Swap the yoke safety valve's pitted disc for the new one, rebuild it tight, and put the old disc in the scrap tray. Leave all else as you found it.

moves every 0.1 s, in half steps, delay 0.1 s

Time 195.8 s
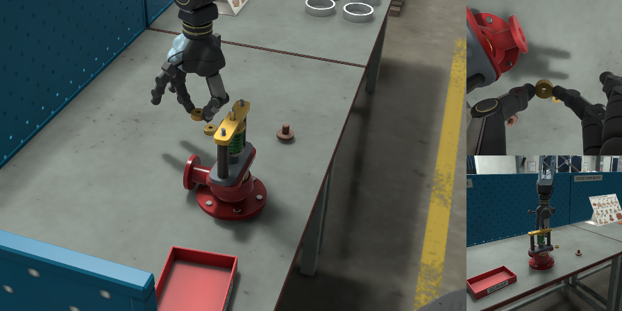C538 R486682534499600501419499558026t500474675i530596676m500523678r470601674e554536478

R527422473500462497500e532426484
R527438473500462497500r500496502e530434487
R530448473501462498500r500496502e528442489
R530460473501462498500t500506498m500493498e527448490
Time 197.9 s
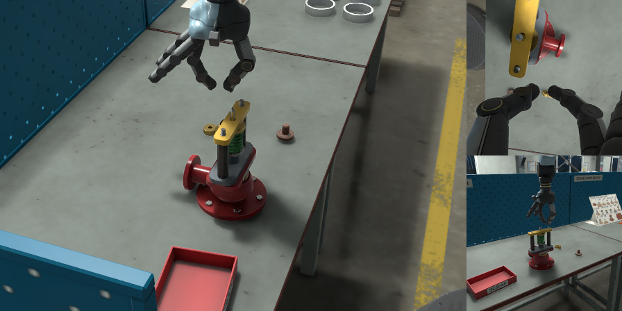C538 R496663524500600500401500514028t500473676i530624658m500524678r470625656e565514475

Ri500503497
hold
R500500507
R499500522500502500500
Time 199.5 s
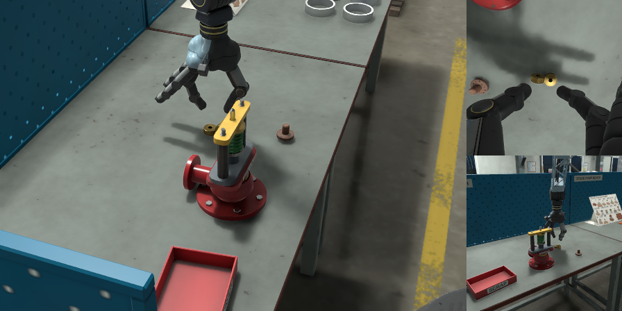C538 R493702559501600500404501528042t500466676i530622659m500531678r470625657e549550502

hold
R500496500
hold
R500502507
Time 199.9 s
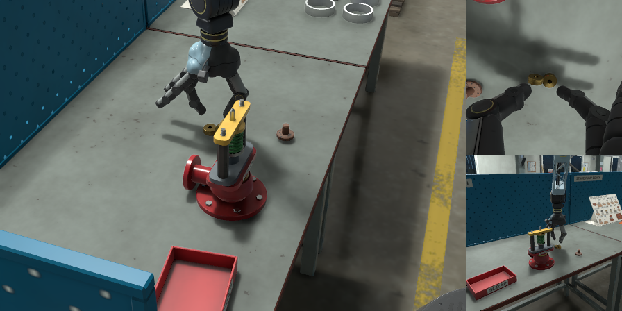C538 R493703559500600500404500529042t500466676i530622659m500531678r470625657e549550502

R497510520
R495518534
R494526535
R497530525
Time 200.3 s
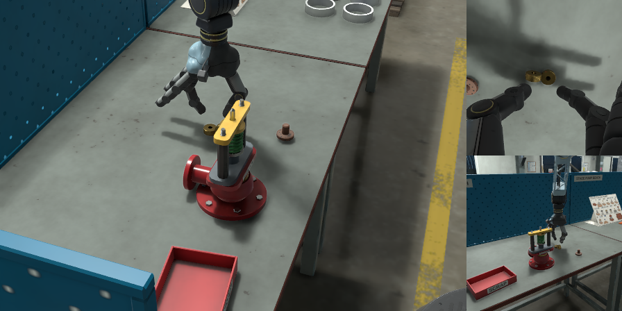C538 R492706564500600500404500529042t500466676i530622659m500531678r470625657e549555507

R497528508
R496520495
R496510489
R494502488
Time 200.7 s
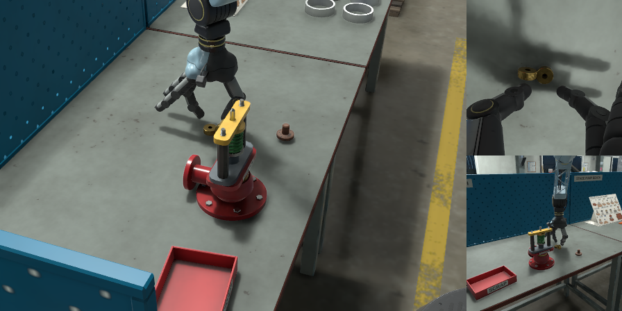C538 R491711565500600500404500529042t500466676i530622659m500531678r470625657e548559508

R493498485
R493498485
R493494485
R497488488
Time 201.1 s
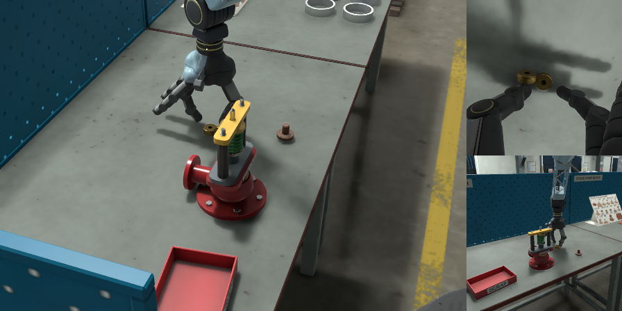C538 R490711562500600500404500529042t500466676i530622659m500531678r470625657e548558506

R500480490500496500500
R504480491500488500500
R508484486500478500500e502480494
R513490482500470500500e502480494
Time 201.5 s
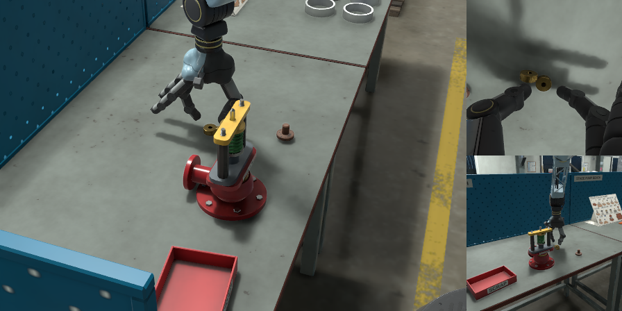C538 R490708560500600500403500524042t500466676i530622659m500531678r470625657e549554504

R514494478500466500500
R517496477498464499500
R515496479500464497500
R514494481500466500500
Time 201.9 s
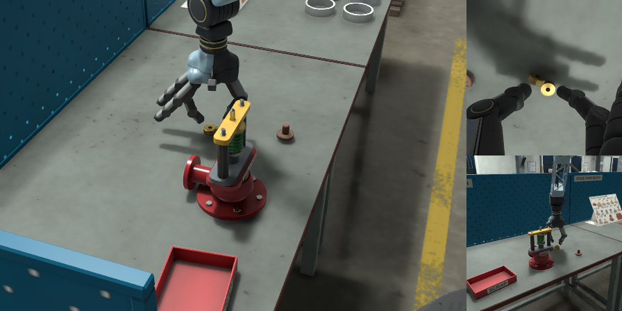C538 R493706555500600500400500499042t500466676i530622659m500531678r470625657e550549504

R510496483500474500500
R507496490500482500500
hold
hold
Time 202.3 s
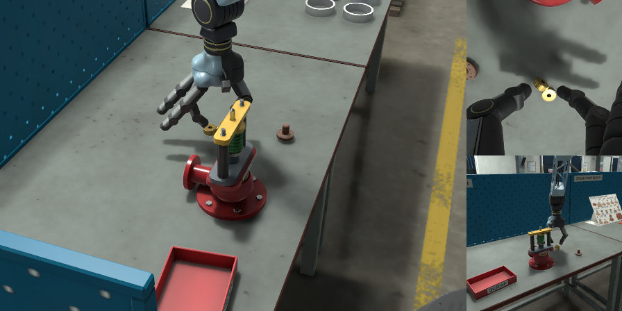C538 R495706552500600500402500482042t500466676i530622659m500531678r470625657e550546505

hold
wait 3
R500502500
hold
hold
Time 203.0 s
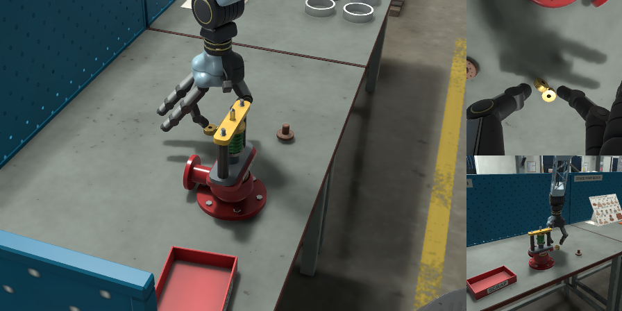C538 R495706552500600500402500482042t500466676i530622659m500531678r470625657e550547505

hold
R494500515
R486502529
R480506540
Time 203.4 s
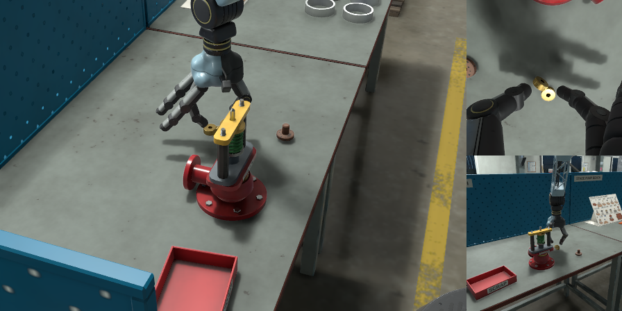C538 R493706555500600500402500482042t500466676i530622659m500531678r470625657e550548506

R477510541
R484526528e494540515
R492540514
R499544502
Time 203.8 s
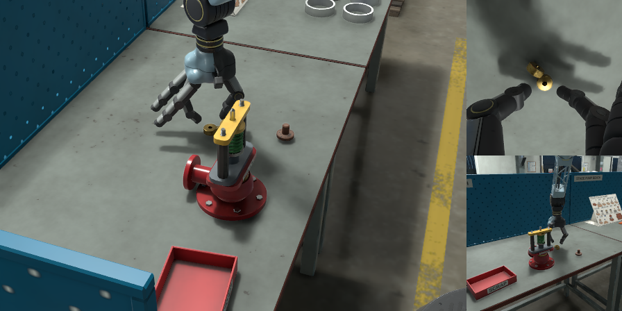C538 R490711561501600500402501482042t500466676i530622659m500531678r470625657e549556510

R499532502t500502500i500503498m500498500
R502520501t500505500m500495500
R500510500
Rt500505500m500495500
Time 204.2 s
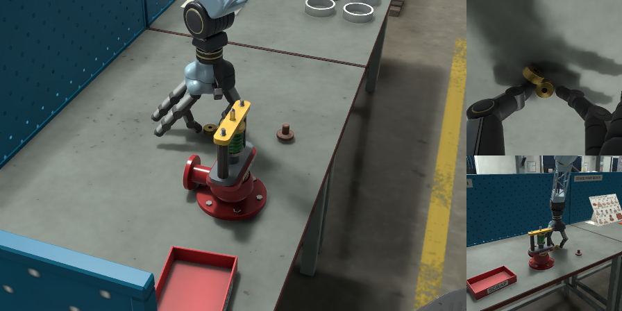C538 R490716561500600500402500482035t500469676i530624657m500528678r470625657e549560511

Rt500505500m500495500
Rt500505500m500495500
Rt500505500m500495500
Rt500503499m500496499r500499501
Rt500508497i500495505m500487495r500495504
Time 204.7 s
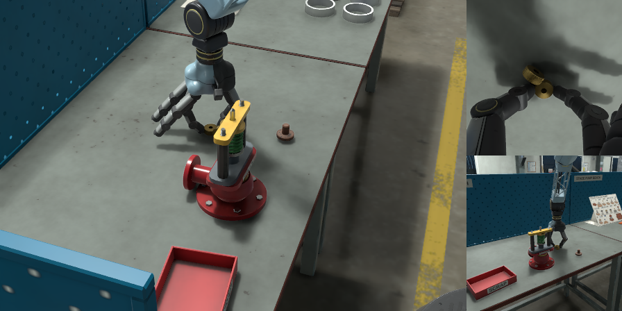C538 R490716561500600500402500482028t500473676i530625657m500524679r470625657e549560511

Rt500514495i500493506m500479491r500493506
Rt500515495i500493506m500477491r500493506
Rt500516494i500490508r500492506
Rt500516495i500493505r500492506
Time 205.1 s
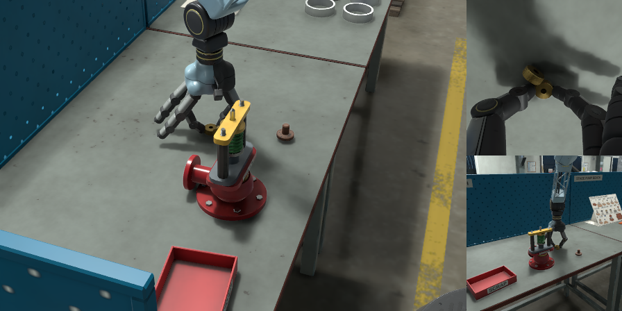C538 R490716561500600500402500482025t500474676i530614666m500522677r470617663e549560511

R500498500i500495503r500492506
R499484502t500515495r500492505
R499466502i500501500r500492505
R498454503r500492505
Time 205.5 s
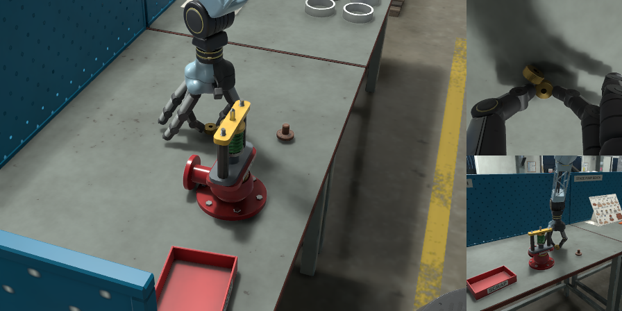C538 R490713561500600500402500482025t500474676i530604673m500522677r470607670e549557511

R499456502r500492504
R499474502i500500499
R499488502i500497502r500496502
Ri500495503r500495502
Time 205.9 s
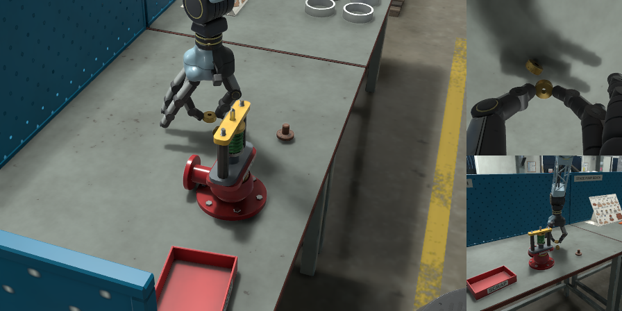C538 R490707562500600500402500482025t500474676i530606671m500522677r470599674e550553510

Ri500494503
R501496498i500498501
R501478496i500498501r500498501
R501452488i500497501e505464476
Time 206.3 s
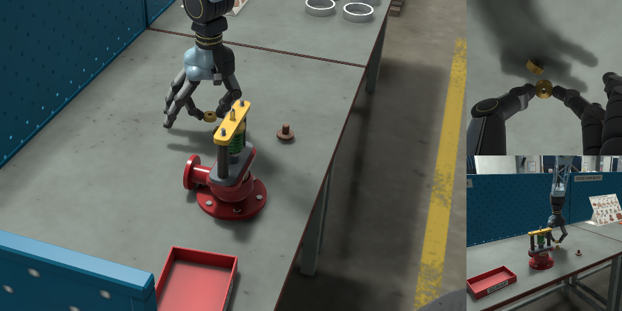C538 R490706561500600500402500482025t500474676i530602673m500522677r470595676e550551510

R504424471e510438463
R507410450
R508406436i500496501
R510412426
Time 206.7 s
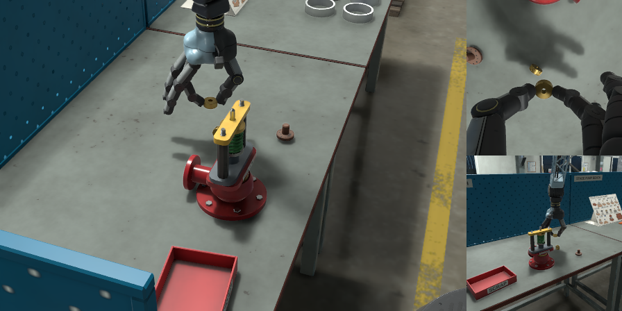C538 R491689553499600500402499482025t500474676i530597675m500522677r470594676e553536501

R511416418
R511420414e529432427
R512426410
R512430407
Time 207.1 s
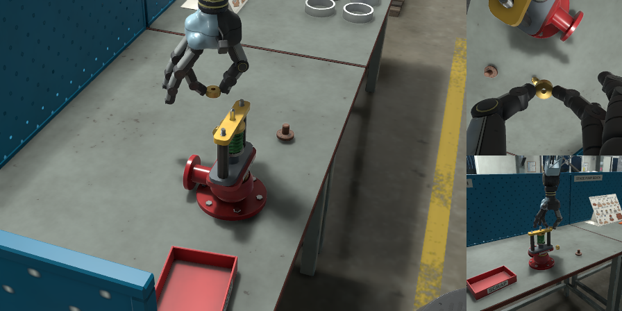C538 R493673535499600500402499482025t500474676i530595676m500522677r470594676e560521487

R511434404
R513438402
R513446398e539458427
R513454395e537466426
